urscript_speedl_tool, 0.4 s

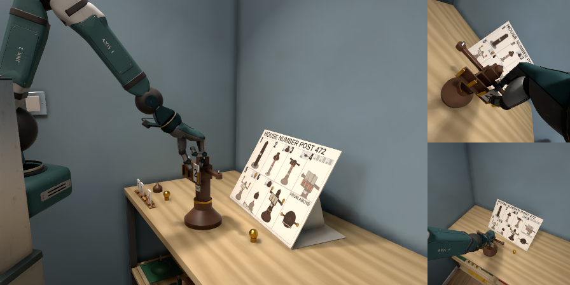R -56 252 931, 15 98 -9, 86 -8 51, 7, tips 15 31 124, 15 63 125, 7 44 67. Base. Camera 1278, 0 19 98, 100 0 0

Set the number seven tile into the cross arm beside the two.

speedl(in_tool([0.022, 0.003, -0.097, -0.03, 0.11, 0.09]), a=5)
rq_move(238)
set_thumb([0.000, 0.000, 0.000])
set_index([0.000, 0.000, 0.000])
set_middle([0.000, -0.001, 0.011])
set_base([0.000, 0.000, 0.000])
